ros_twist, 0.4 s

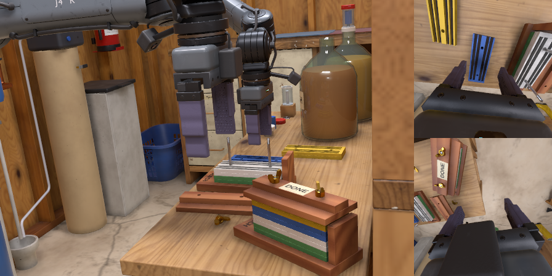R 262 -290 942, 0 0 -100, 0 -100 0, 94. L 188 188 803, 0 0 -100, -6 -100 0, 72. Base. Camera 495 -854 1111, -38 89 -27, 93 36 -10

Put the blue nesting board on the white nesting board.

right_twist: {linear: {x: 0.000, y: 0.000, z: 0.000}, angular: {x: 0.00, y: 0.00, z: 0.00}}
right_gripper: {position: 0.094}
left_twist: {linear: {x: -0.001, y: 0.019, z: -0.014}, angular: {x: 0.00, y: 0.00, z: 0.00}}
left_gripper: {position: 0.072}
cmd_vel: {linear: {x: 0.000, y: 0.000}, angular: {z: 0.000}}
